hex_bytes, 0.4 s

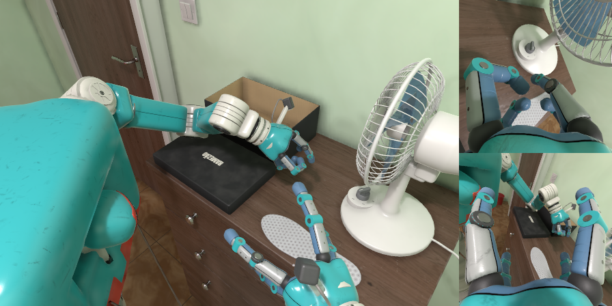R 44 375 263, -39 7 92, 85 40 33, 126, tips 0 -73 123, 72 0 123, 0 72 123, -72 0 123. L 151 510 555, 82 56 -9, 55 -83 -12, 5, tips 0 0 123, 19 0 91, 0 -19 91, -19 0 91. Camera 673, -4 65 76, 100 6 0

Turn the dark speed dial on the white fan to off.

808803806800800800000800800800800800800800800800800800800890788A817749056BAF40800800800800800800800800800800800800
